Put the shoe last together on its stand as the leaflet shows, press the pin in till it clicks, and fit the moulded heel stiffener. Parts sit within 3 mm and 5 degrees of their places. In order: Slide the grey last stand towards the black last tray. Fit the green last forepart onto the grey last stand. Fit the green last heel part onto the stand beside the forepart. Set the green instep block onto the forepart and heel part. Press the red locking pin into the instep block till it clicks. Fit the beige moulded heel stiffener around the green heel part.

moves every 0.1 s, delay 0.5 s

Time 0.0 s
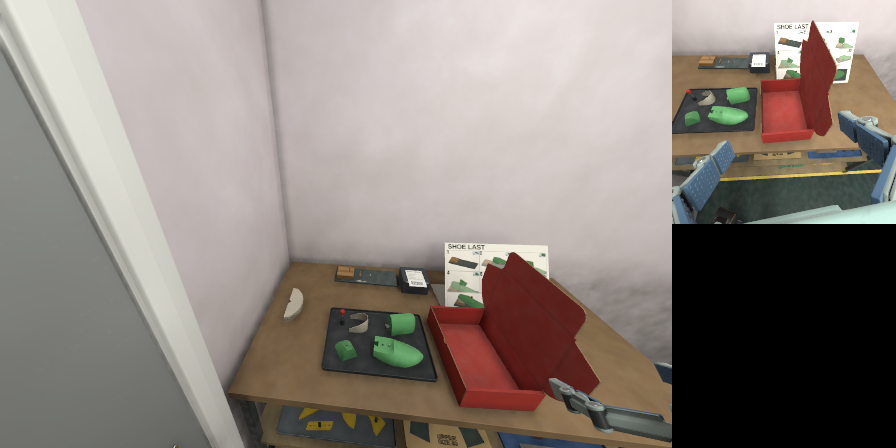C526 R605591298513565575598478502138e527518198 E529526

hold
B501502503
B505506510
B510513519
B514520528
B518525537
B521529543
B523532547
B524535551
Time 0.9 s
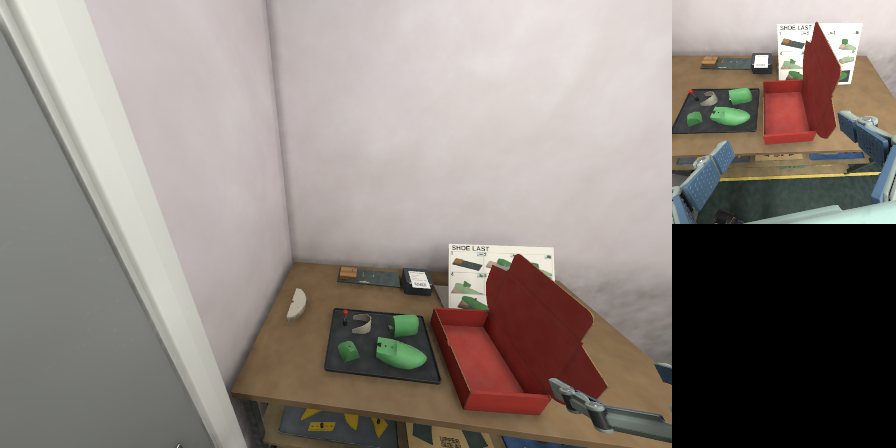C526 R605591299513564575598478502138e527518198 E529526

B524535551
B524535551
B523532547
B521529544
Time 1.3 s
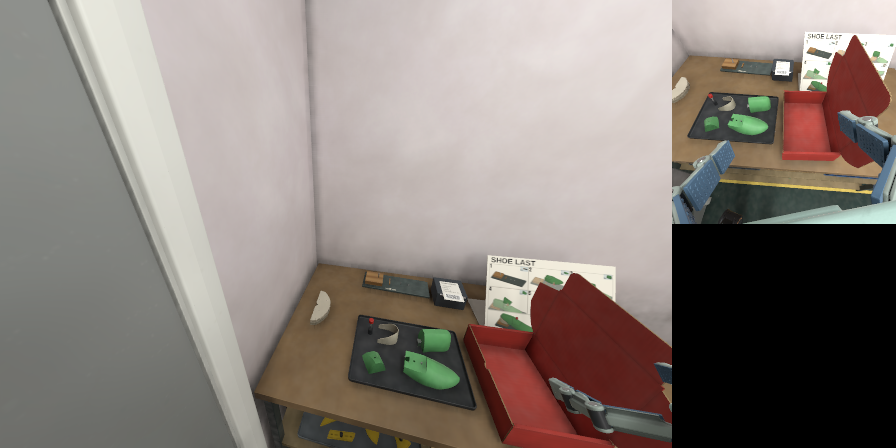C526 R605591299513565575598478502138e527518197 E529526

B518525537
B514520529
B509513520
B505507511
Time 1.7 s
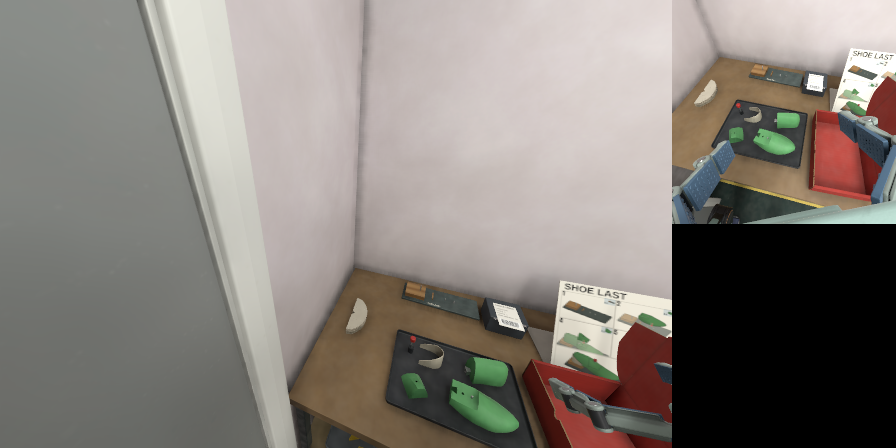C526 R605591298513565575598478502138e528518197 E529526

hold
hold
hold
hold
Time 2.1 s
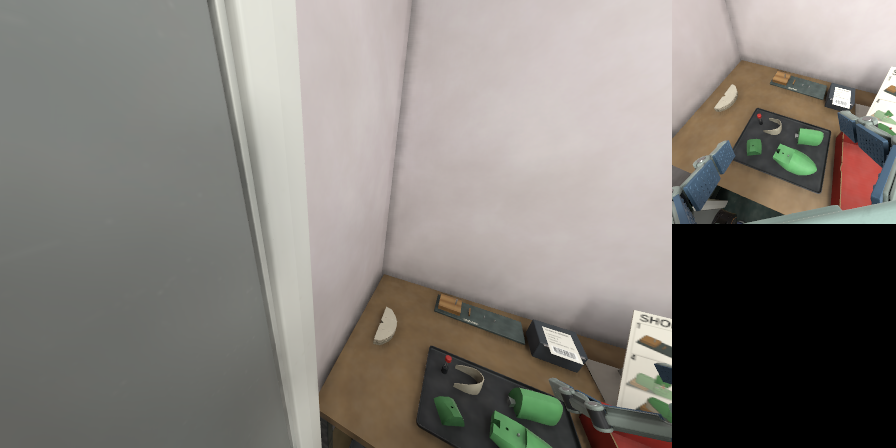C526 R605591298513565575598478502138e528518197 E529526

hold
E492503
E468513
E435527
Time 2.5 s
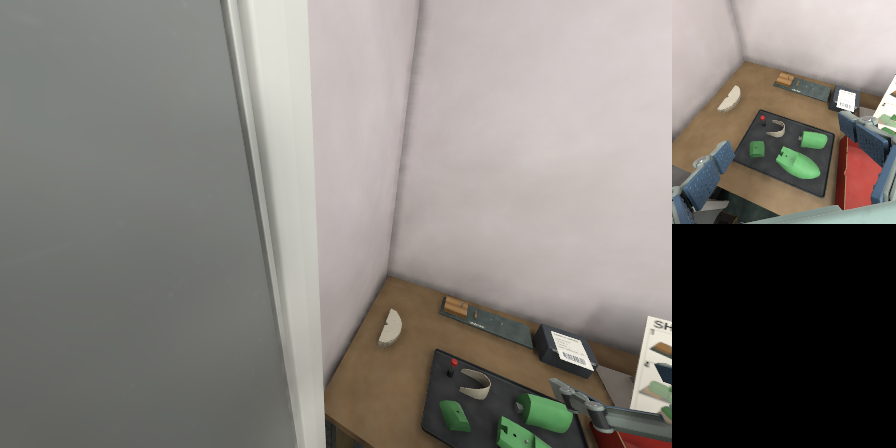C526 R605591298513565575598478502138e527518198 E529526

E404540
E385548
E383549
E401542
E433528
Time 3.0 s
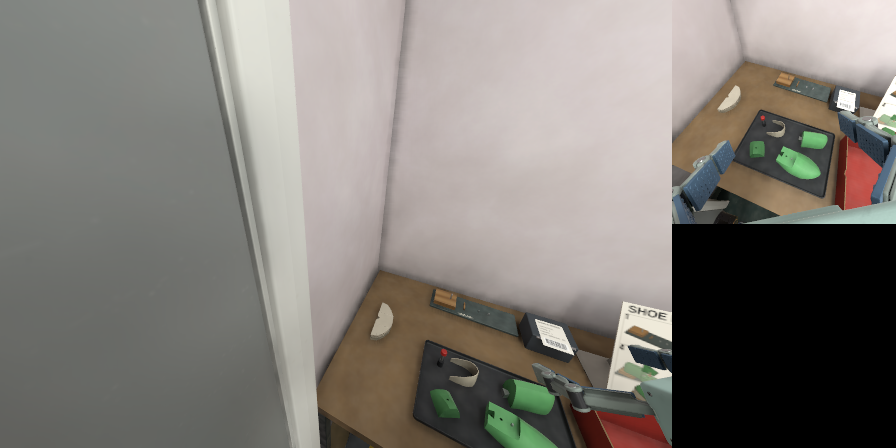C528 R599590306508565576597478509138e529517200 E525527

hold
hold
hold
hold
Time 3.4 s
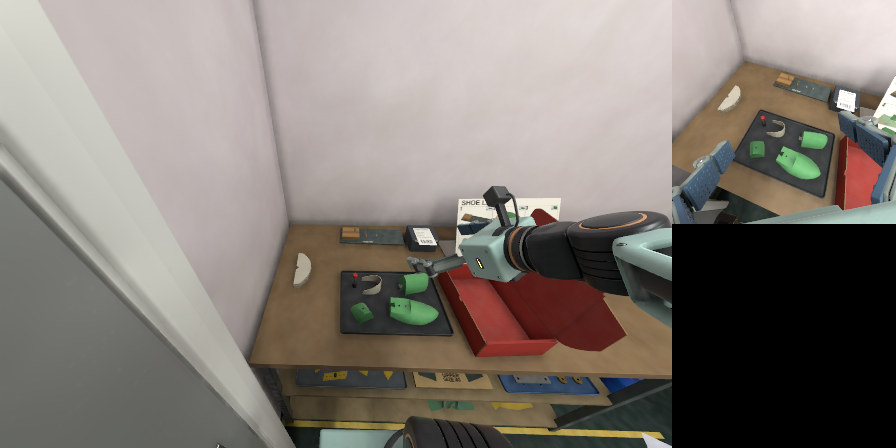C539 R551585343472565571582478553138e538512217 E497539

hold
hold
hold
Re506502498
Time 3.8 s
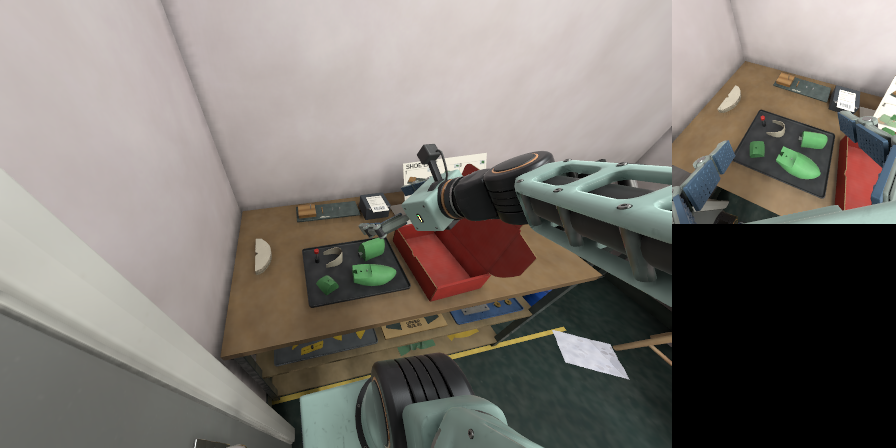C543 R531583350460565565572478566138e539511223 E488543

Re513504495
Re518505494
Re519506494
R499500500500500500465e518506495
R495500507500499499500e512500505
R489501517500498497500e506492518
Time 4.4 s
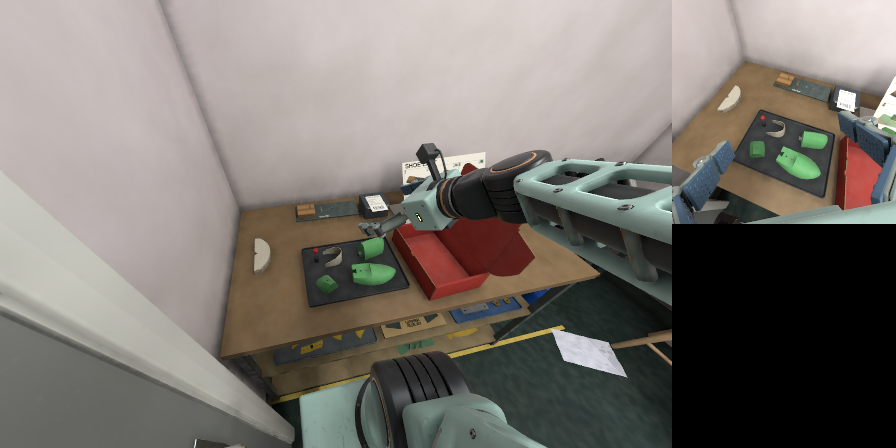C543 R530583350460565565572478566138e540511223 E487543

R485505525501495491500
R482508529503491484500
R479512533504487479500
R476516537504485477500
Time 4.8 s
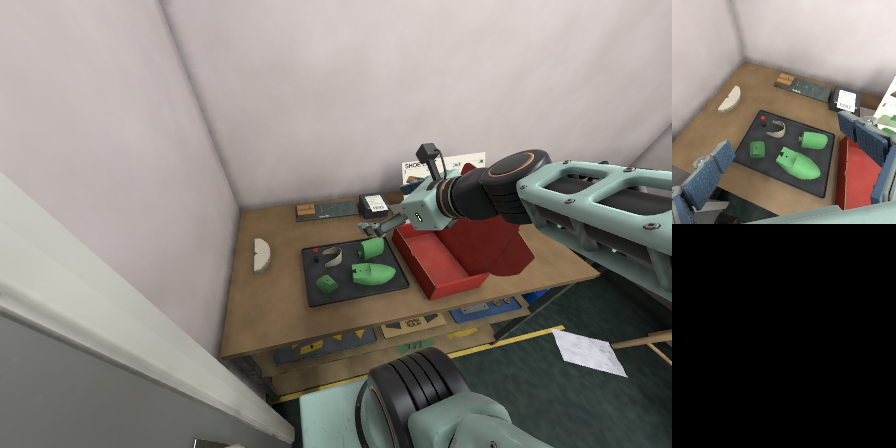C543 R530583350460564565572478566135e548513221 E487543

R474520539504483476500
R473523540503481476500
R474524539503481477500
R475524539504480478500
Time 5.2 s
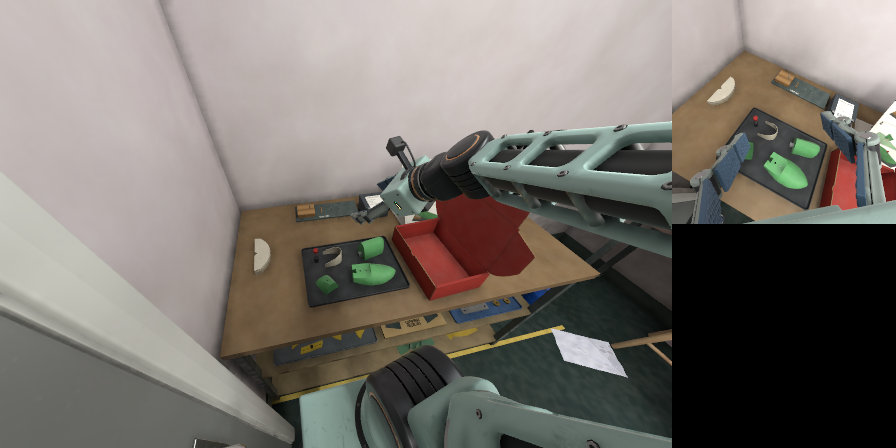C543 R523586362465570563559464573103e548508233 E487543

R475525539503479479500
R475526540503479479500
R474527541503478479500
R474527540503478480500
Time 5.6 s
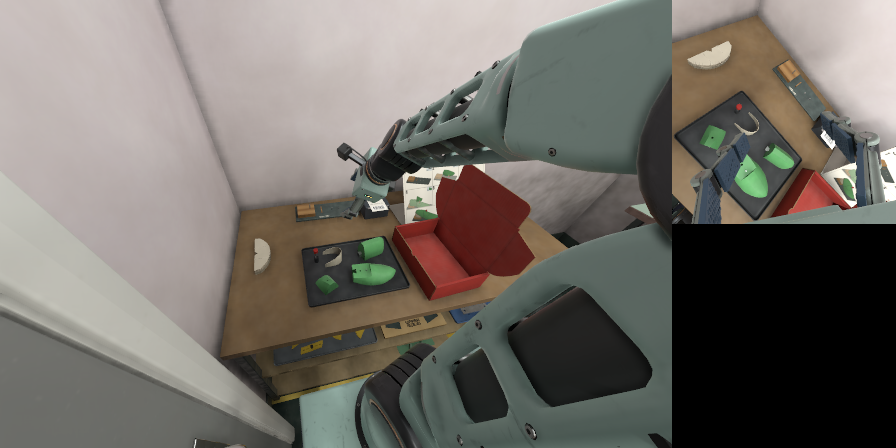C543 R512595379476578558521446582103e537502257 E487543

R475528540503477481500
R475529541503476481500
R475529541503476482500
R474529541503475483500
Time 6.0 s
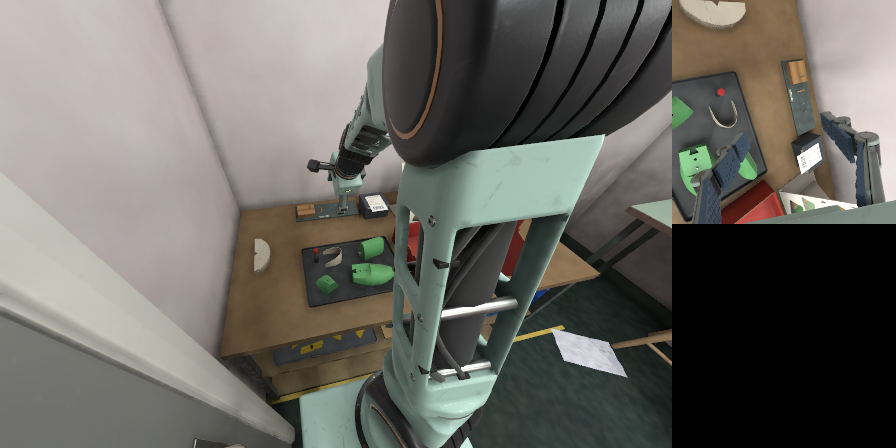C543 R501606397484582555476443579103e521504280 E487543

R475530542504475483500
R476531542504475484500
R475532542504474484500
R476532542505474485500
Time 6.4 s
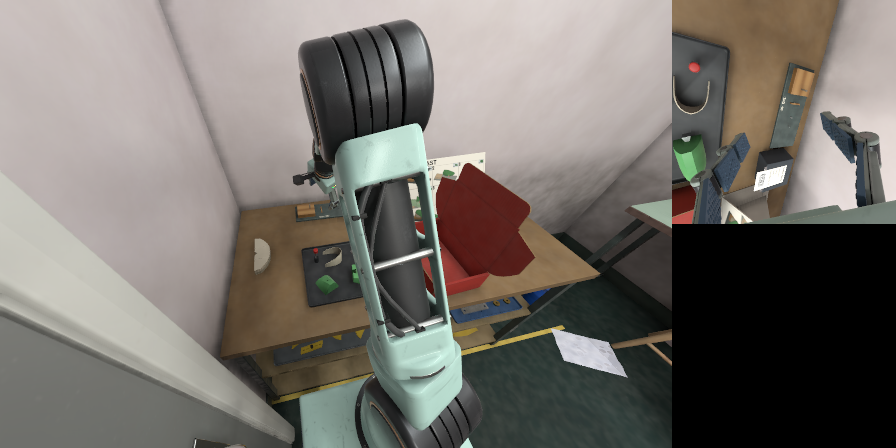C543 R489618415491584553434455561103e507513301 E487543

R478533540505475486500
R481532536505477488500
R485528529505481491500
R491524521505485493500
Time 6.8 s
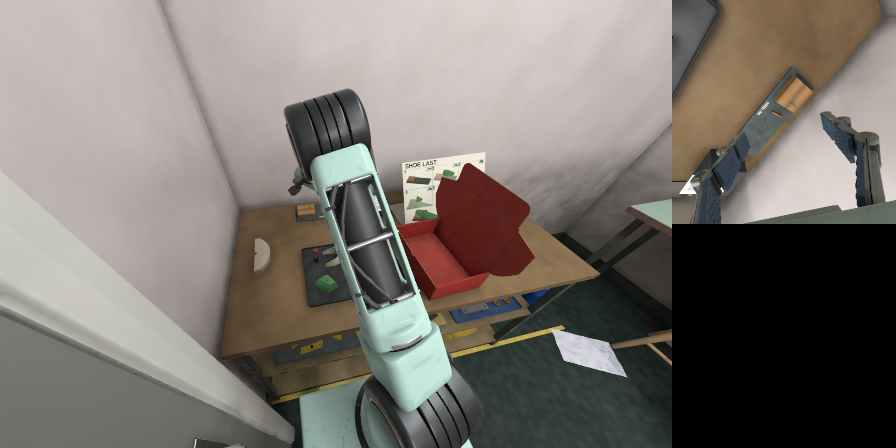C543 R477631433493585553408474529103e499528319 E487543

R495519514504491496500
R499516510
R500509506
hold
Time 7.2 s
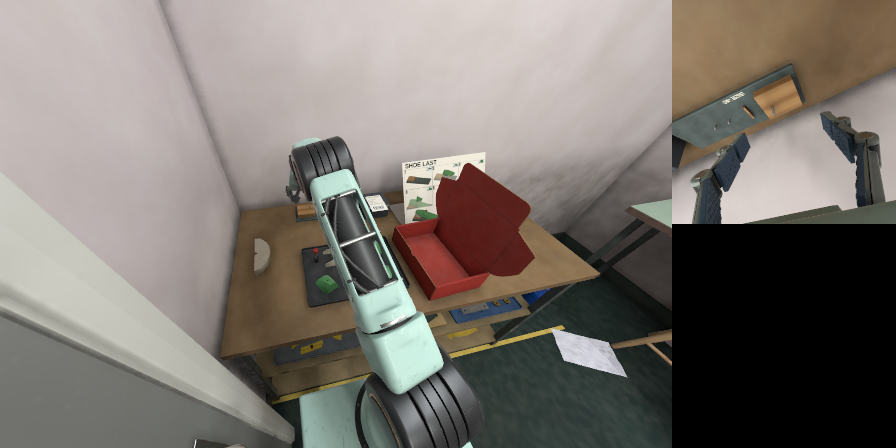C543 R467645449491584554400494492103e496548334 E487543

R500500500
hold
hold
hold
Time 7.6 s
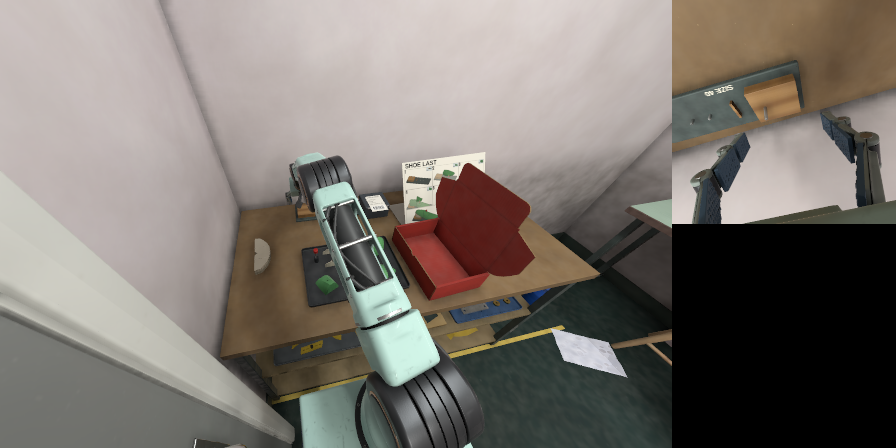C543 R465653455490582556402500481103e496559339 E487543

R502510501
R503521503
R504525505
R503521504
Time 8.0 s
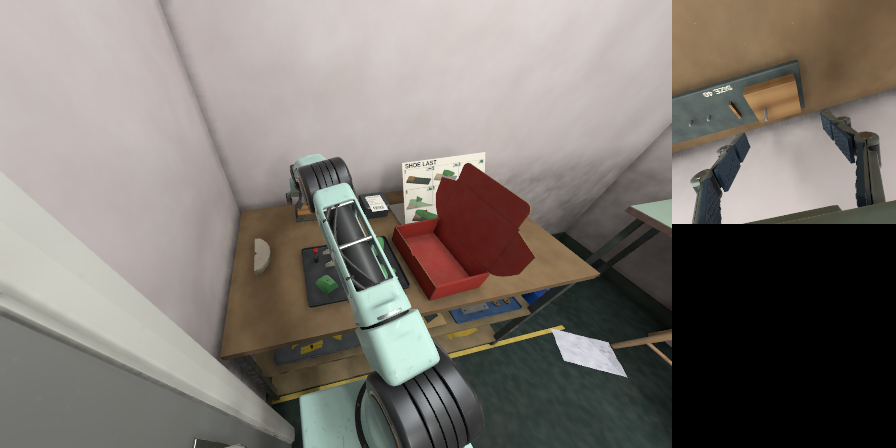C543 R465654455489582557402500481103e497560340 E487543

R502518502
R501516500
R501513500
R500509501
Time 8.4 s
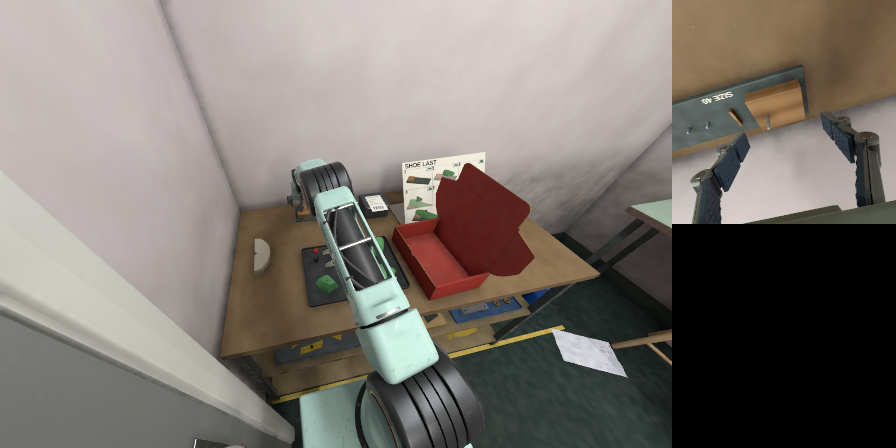C543 R465660456489582556402500481103e497563341 E487543

R500506500
R500505500
hold
hold
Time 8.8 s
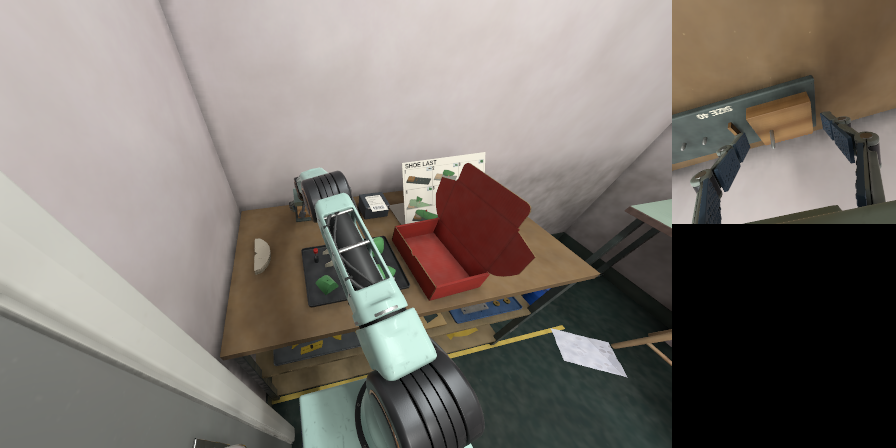C543 R466667457489582556402500481103e497569343 E487543

hold
hold
hold
R500500499500500500468
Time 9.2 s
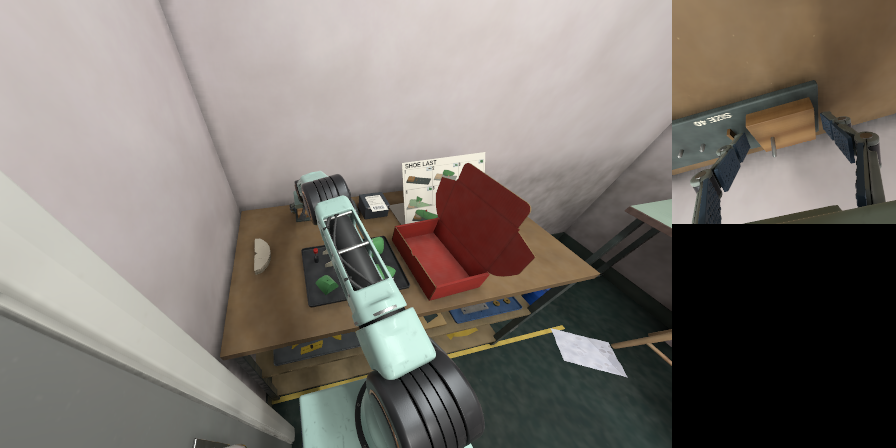C543 R466670457489582557402500481103e497572344 E487543

hold
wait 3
R501500501
hold
hold
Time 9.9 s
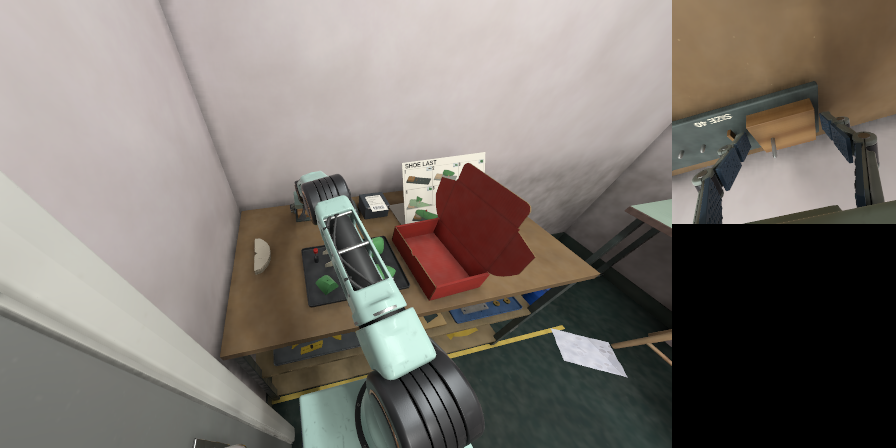C543 R466670457489582557402500481096e497572344 E487543

R502500497500499500500
R502500493500496500500
R504499486500492500500
R505499480500489500500
